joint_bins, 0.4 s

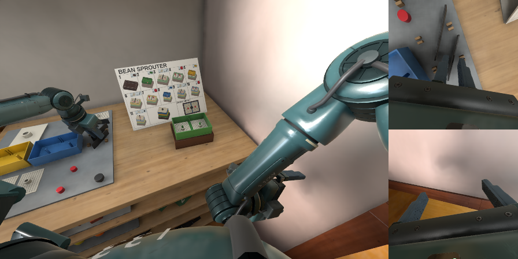R joints 109 -13 -139 118 -92 106 -101, 352 -170 93, 48 -82 -33, 38 -15 91, 110. L joints 81 85 -94 90 87 -63 9, 440 531 49, 24 1 -97, 5 -100 0, 20. Torso joints 352. Base. Camera 110 22 487, 72 19 -67, 26 -97 0

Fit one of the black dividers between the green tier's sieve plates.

128 128 128 128 128 128 128 255 123 126 126 126 128 135 128 46 128 128 128 128
